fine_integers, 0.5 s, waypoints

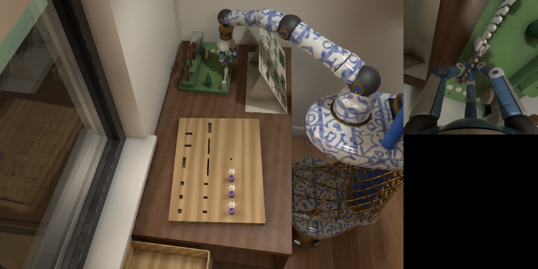R 591 -341 77, -3 1 -100, 100 -3 -3, 2, tips 0 -12 147, 5 4 146, -6 5 146. Base. Camera 485 1036 1299, 11 -60 -79, -99 -13 -4
59110,-34062,7717,-22361,-21692,264,157,0,-1152,14714,546,433,14649,-641,455,14623,0,0,0

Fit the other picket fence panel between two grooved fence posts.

59139,-34080,6509,-22370,-21701,260,0,0,-40,14164,-554,-266,13949,346,-199,14015,-1,17,0
